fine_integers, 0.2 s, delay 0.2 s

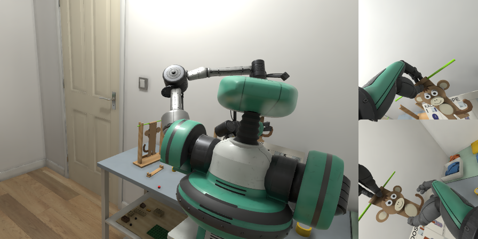R 453 63 398, 98 17 -9, 17 -99 -2, 78, tips 15 1 124, 24 93 125, 6 94 125, -10 40 66, -22 39 59. L 541 88 506, 43 8 -90, -89 -15 -44, 7, tips 15 -36 124, 24 -58 126, 6 -59 125, -10 -42 56, -22 -41 51. Base. Camera -611 -165 677, 83 49 -27, 53 -85 8
45310,6328,39846,-22273,-1679,-20257,7770,1492,57,12413,2370,9296,12516,645,9358,12540,-1007,4015,6611,-2153,3919,5898,54143,8755,50571,-21060,17824,-4066,711,1467,-3596,12395,2391,-5756,12558,642,-5859,12540,-1031,-4192,5579,-2180,-4146,5079,0,0,0

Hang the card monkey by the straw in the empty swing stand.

45310,6411,39842,-22275,-1688,-20261,7735,1499,66,12416,2357,9274,12532,641,9376,12541,-1012,4015,6610,-2131,3920,5912,55601,17357,49597,-20215,18036,-3698,0,1693,-4981,11920,2235,-5053,12316,560,-5229,12229,-1055,-4217,5562,-2134,-4146,5064,0,7,0
